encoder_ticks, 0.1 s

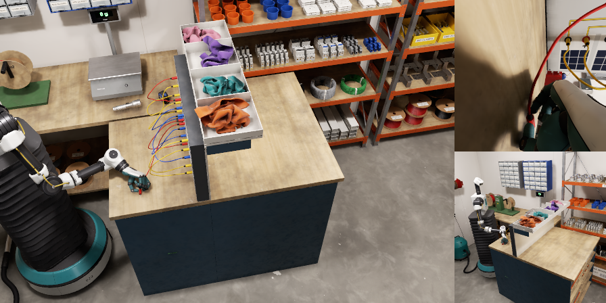R joints 1 22 80 -39 -74 32, 357 -543 2, -41 -61 -68, 79 -60 7, 7, tips 17 31 106, 18 63 108, 6 43 74, -10 40 66, -21 39 60. Torso joints 427. Base. Camera -225 -1795 1691, 46 49 -73, 71 -71 -3
2063,2299,2963,1606,1202,2414,7,17,31,106,18,63,108,6,43,74,-10,40,66,-21,39,60,427,0,0,2048

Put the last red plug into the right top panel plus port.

2062,2299,2961,1606,1204,2416,4,18,35,107,19,58,108,6,43,74,-10,40,66,-21,39,60,427,0,0,2048
